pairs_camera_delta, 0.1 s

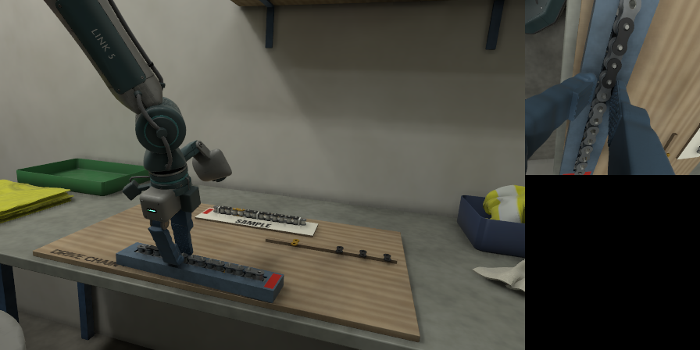R -151 142 667, 4 89 46, 34 -44 83, 20. Base. Camera 345, 5 -97 -22

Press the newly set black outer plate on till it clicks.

position x=+1 y=-2 z=-1 rotation rx=+0.1 ry=+0.1 rz=-0.1 grip=+8
